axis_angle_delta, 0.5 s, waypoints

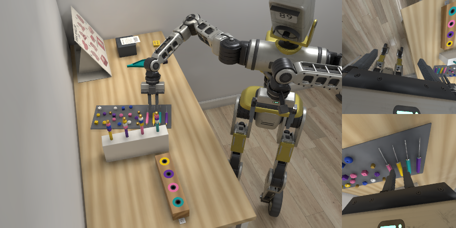R 141 -551 54, 36 10 -93, -26 96 0, 20. L 402 -33 340, 0 0 -100, 0 -100 0, 110. Base. Camera 1224 -125 1113, -69 -21 -69, -28 96 -2

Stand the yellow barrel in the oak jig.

right position: 1.3 0.4 -3.5; rotation: -0.03 -0.01 1.00 0.8
left position: 0.0 0.0 0.0
base: 0.0 0.0 0.0
